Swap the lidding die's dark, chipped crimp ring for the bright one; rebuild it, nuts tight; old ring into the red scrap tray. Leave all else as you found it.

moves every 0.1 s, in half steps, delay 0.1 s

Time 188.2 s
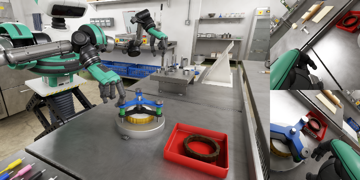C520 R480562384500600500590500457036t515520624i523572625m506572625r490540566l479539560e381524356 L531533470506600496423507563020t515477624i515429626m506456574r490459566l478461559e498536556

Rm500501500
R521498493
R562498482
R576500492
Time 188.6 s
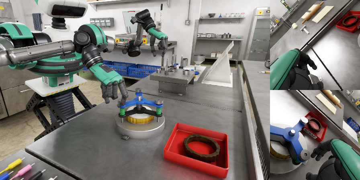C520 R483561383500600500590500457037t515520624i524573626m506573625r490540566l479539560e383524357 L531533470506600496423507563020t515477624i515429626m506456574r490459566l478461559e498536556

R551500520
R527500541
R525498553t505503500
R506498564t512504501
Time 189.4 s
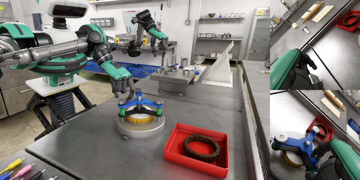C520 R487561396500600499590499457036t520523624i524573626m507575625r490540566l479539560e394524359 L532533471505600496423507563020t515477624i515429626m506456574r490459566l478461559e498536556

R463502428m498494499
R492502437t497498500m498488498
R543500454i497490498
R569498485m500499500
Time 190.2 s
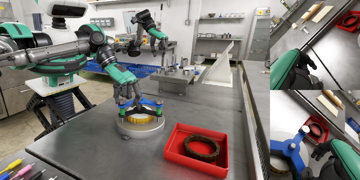C520 R493562385499600499590501456042t501515623i523572625m506573626r490540566l479539560e394524359 L531533469506600496423507563020t515477624i515429626m506456574r490459566l478461559e498536556

R465498571t521510502
R443500540t517514500
R446500485t502503500
R457500445t497499500
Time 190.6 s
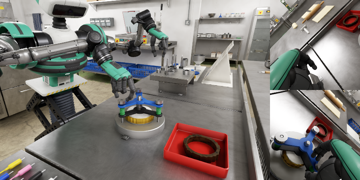C520 R487562396500600500590500457036t520523624i523573625m507575626r490540566l479539560e394524359 L532533471505600496423507563020t515477624i515429626m506456574r490459566l478461559e498536556

R462502426t495497500
R490502435t497498500m498488498
R543500454i498490499m500496499
R569498485
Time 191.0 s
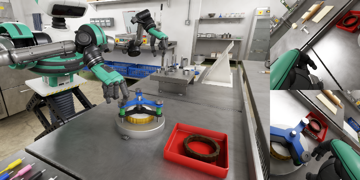C520 R484562383500600500590500457038t515521624i524574625m506572625r490540566l479539560e383524357 L531533470506600496423507563020t515477624i515429626m506456574r490459566l478461559e498536556

R553500521i500499500m500501500
R532500542
R525500553
R504500562t513504501
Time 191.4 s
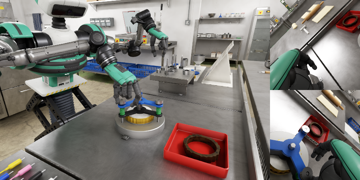C520 R493562385499600499590501456041t501516623i524573625m506572625r490540566l479539560e394524359 L531533470506600496423507563020t515477624i515429626m506456574r490459566l478461559e498536556

R465498571t521509501
R443498540t518513500
R446500485t503503500
R457500445t497499500
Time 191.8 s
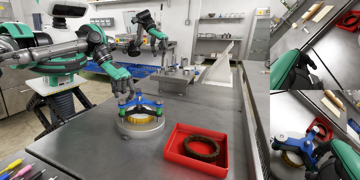C520 R487562396500600499590499457036t520522624i524573625m506575625r490540566l479539560e394524359 L532533471505600496423507563020t515477624i515429626m506456574r490459566l478461559e498536556

R462502426t495498500
R490504435m498488498
R543500454i497490499m500496499
R569498485i499496500
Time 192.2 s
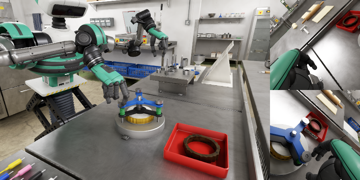C520 R484562383500600500590500457037t516521624i524574625m506572625r490540566l479539560e384524357 L531533470506600496423507563020t515477624i515429626m506456574r490459566l478461559e498536556

R553500519i500499500m501501500
R532500542i500501500
R525498553
R504498562t513504501i500501500
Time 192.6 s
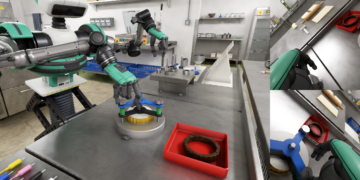C520 R493562385499600499590501456041t501516623i523573625m507573625r490540566l479539560e393524359 L531533470506600496423507563020t515477624i515429626m506456574r490459566l478461559e498536556

R465498571t520509502
R442500538500498500500t516513500
R445500483500492500500t502503500
R458498443500486500500t497500500
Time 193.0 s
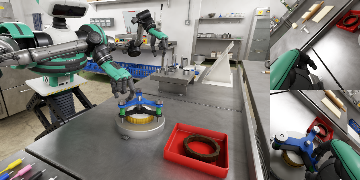C520 R487562396500600500591500459036t520522624i523573625m507575625r490540566l479539560e393524359 L532533471505600496423507563020t515477624i515429626m506456574r490459566l478461559e498536556

R468500421500482502500t495498500
R498502434500480502500m497489499
R551500459500478500500i498490499
R574498499500476500500m500499500e558496511
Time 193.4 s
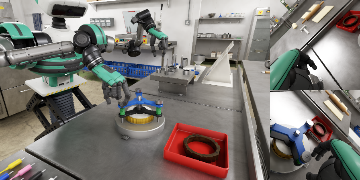C520 R485562382500600500596500472037t515521624i524574625m506572625r490540566l479539560e382525357 L531533470506600496423507563020t515477624i515429626m506456574r490459566l478461559e498536556

R550500532500476500500i500499500m500501500
R521500552500476500500
R506498562500476498500i500501500m500501500
R495498553502476498500t512504501
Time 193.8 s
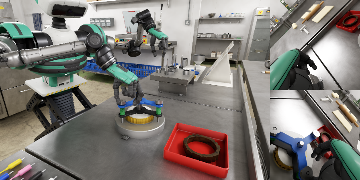C520 R494562387499600499599501489042t502516623i523572625m506573625r490540566l479539560e391524358 L532533470506600496423507563020t515477624i515429626m506456574r490459566l478461559e498536556

R478498529502478498500t519510501
R471498496500478500500t516515500
R476498473500478500500t505507499
R484496472502482500500t498500500
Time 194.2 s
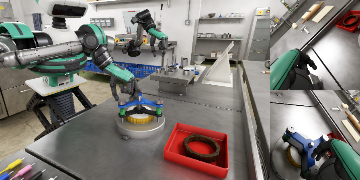C520 R490562391500600499600500507035t520523624i523573625m506573625r490540566l479539560e388525358 L532533471505600496423507563020t515477624i515429626m506456574r490459566l478461559e498536556

R492498485t495498500
R498498496500498500500t496498500
hold
hold
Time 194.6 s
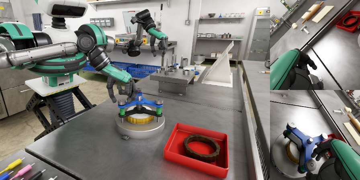C520 R488562388500600500599500513037t516521624i523573625m506573625r490540566l479539560e385525357 L532533470506600496423507563020t515477624i515429626m506456574r490459566l478461559e498536556

R500502500t500504500i500496500m500495500
R500506500
Ri500496500m500495500
Rt499503500i500496500m500495500
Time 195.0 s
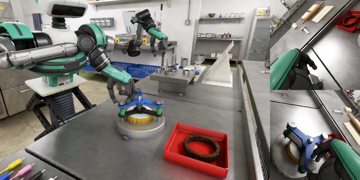C520 R488562388500600500599500512030t516524624i523569625m506569625r490540566l479539560e385525357 L532533470506600496423507563020t515477624i515429626m506456574r490459566l478461559e498536556

Rt499503500i500496500m500495500
Ri500496500m500495500
Rt500499500i500501500m500499500
Rt501511497i499495498m500495497r500500499l500500499
Rt502523493i499489497m500489495r500500497l500500497
Rt502520494i499491497m500491496l501500497
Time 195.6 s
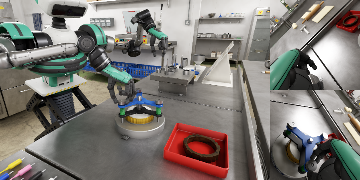C520 R488562388500600500599500512024t515526624i523567625m506564625r490540566l479539559e385525357 L532533470505600496423507563020t515477624i515429626m506456574r490459566l478461559e498536556

Rt502520494i499490497r500500497
R500498500500502500500t502521493m499490496r500500497l501501497
R500498500500516500500
R500498500500530500500t502522493i498489497r500500497l500500498
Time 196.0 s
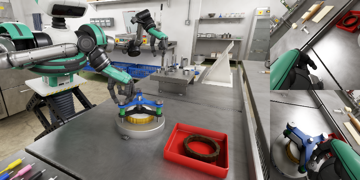C520 R488562388500600500599500512021t515528624i524566625m506563625r490540562l479539556e385525357 L532533470506600496423507563020t515477624i515429626m506456574r490459566l478461559e498536556

R500498500500538500500r500500497l500500498
R500498500500538500500t504524492i498488497m500491496l500500498
R500498500500538500500t505520493i498490497m500492496r500501498l500501498
R500498500498540500500m500492497
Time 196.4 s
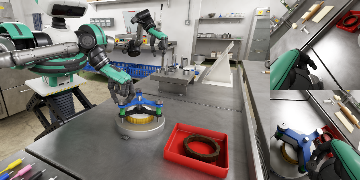C520 R488562388500600500599500487019t513529623i524565625m506562624r490540559l479540553e386525357 L532533470506600496423507563020t515477624i515429626m506456574r490459566l478461559e498536556

R500498500498540500500r500501499l500501499
R500498500500540500500t506524491i498489496m500491496r499501499l500501499
R502498502500540500500t506527490i498487496m500489495
R502498502500540502500t507530488i498486495m499488494r499501499
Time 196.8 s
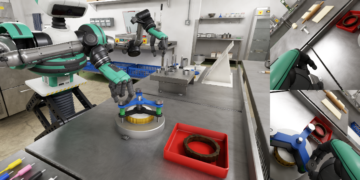C520 R488562388500600500591500460019t513529623i524565625m506562624r490541557l478541551e389524358 L532533470506600496423507563020t515477624i515429626m506456574r490459566l478461559e498536556

R502498502500538502500r500501499
R502498500500538500500r500502499
R502498500500540500500t509530488m500489495
R502498500500540500500
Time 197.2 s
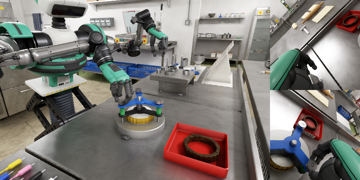C520 R488562388500600500576500436019t512529623i524564624m505561624r490542556l478541551e395524360 L532533470506600496423507563020t515477624i515429626m506456574r490459566l478461559e498536556

R502498500500540500500
R502498500500536502500
R502498500498524502500
Rt510530487
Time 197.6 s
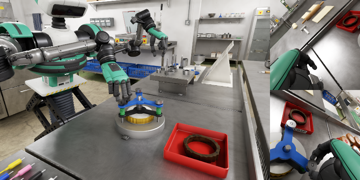C520 R488562388500600500555500417019t512529623i524564624m506561624r490543556l478541551e402524362 L531533470506600496423507563020t515477624i515429626m506456574r490459566l478461559e498536556

R502498500500502500500
hold
Rt509523492i498490497m500491497
Rt503508498i499496499m500497499
R502496500t500499500i500501500m500501500
R502496500t500499500i500501500
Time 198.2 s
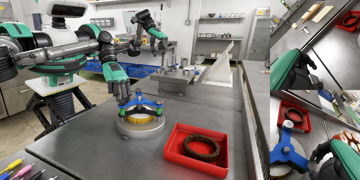C520 R488562388500600500552500414020t511528623i524564624m506562625r490543556l478541551e403524363 L532533470506600496423507563020t515477624i515429626m506456574r490459566l478461559e498536556

Rt501499500i500502500m500502500
Rt501499500i500503500m500502500
R500498500t502495500i500506500m500507500r500499501l500499501
R500498500t503494500i500506500m500508500r500500503l501498503
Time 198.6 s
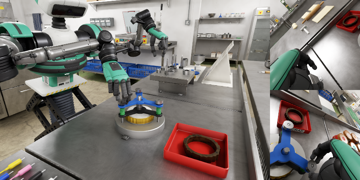C520 R488562388500600500552500414026t511525623i524567624m506565624r490543556l478541551e404523363 L532533470506600496423507563020t515477624i515429626m506456574r490459566l478461559e498536556

R500498500500496500500t503495501i500504501r500499504l501498505
R500500500500474500500t502498501m500503501r500497505
R498500500500450500500r500498505
R498500498500440500500t501501500i500501500r500499505l500500502
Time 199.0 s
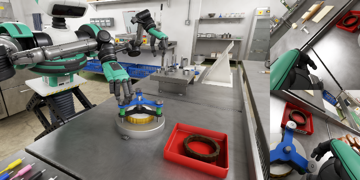C520 R488562388500600500562500422038t514520624i524572625m506572625r490541561l479539556e402523362 L532533470505600496423507563020t515477624i515429626m506456574r490459566l478461559e498536556

R498498498500438500500m500501500
R500498500502438500500l500500502
R500500502502438500500r500500501
R500500500500438498500l500500502
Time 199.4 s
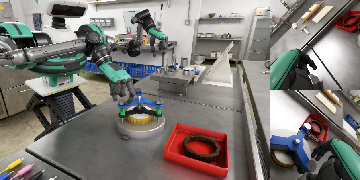C520 R488562388499600500590501457038t515520624i524573625m506573625r490540565l478539558e392524359 L532533470505600496423507563020t515477624i515429626m506456574r490459566l478461559e498536556

R498500500500436498500
R498498500502436500500
R500498498502442500500
R502498498500464498500
